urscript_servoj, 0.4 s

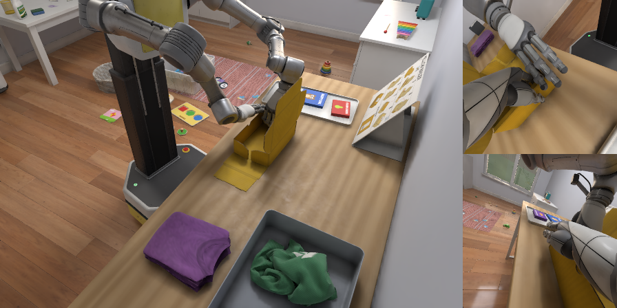R joints 92 17 -129 106 122 24 -20, 443 117 782, -17 29 -94, 15 95 27, 38, tips 30 105 101, 29 152 109, 5 166 110, -16 164 95. L joints 33 47 -45 109 72 -78 -44, 534 216 793, 4 24 -97, 11 96 24, 5, tips 21 -62 131, 27 -85 131, 5 -81 138, -15 -74 132. Torso joints 748. Base. Camera 1130 -756 1633, -48 55 -68, 75 66 0
servoj([1.6077, 0.2998, -2.2488, 1.8538, 2.1275, 0.4105, -0.3574]) # right
rq_move(161) # right
set_thumb([0.030, 0.105, 0.101]) # right
set_index([0.029, 0.152, 0.109]) # right
set_middle([0.005, 0.166, 0.110]) # right
set_ring([-0.016, 0.164, 0.095]) # right
servoj([0.5717, 0.8227, -0.7906, 1.9074, 1.2485, -1.3559, -0.7646]) # left
rq_move(243) # left
set_thumb([0.021, -0.062, 0.131]) # left
set_index([0.027, -0.085, 0.131]) # left
set_middle([0.005, -0.081, 0.138]) # left
set_ring([-0.015, -0.074, 0.132]) # left
set_torso([0.748])
set_base([0.000, 0.000, 0.0000])

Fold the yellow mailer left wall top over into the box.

servoj([1.5987, 0.2993, -2.2481, 1.8374, 2.1270, 0.3673, -0.3199]) # right
set_thumb([0.031, 0.105, 0.101]) # right
set_index([0.029, 0.154, 0.105]) # right
set_ring([-0.029, 0.153, 0.107]) # right
servoj([0.5748, 0.8174, -0.7990, 1.9020, 1.2406, -1.3616, -0.7567]) # left
rq_move(255) # left
set_thumb([0.026, -0.089, 0.116]) # left
set_index([0.026, -0.078, 0.130]) # left
set_middle([0.006, -0.074, 0.137]) # left
set_ring([-0.014, -0.070, 0.131]) # left
set_torso([0.747])
set_base([0.000, 0.000, -0.0005])
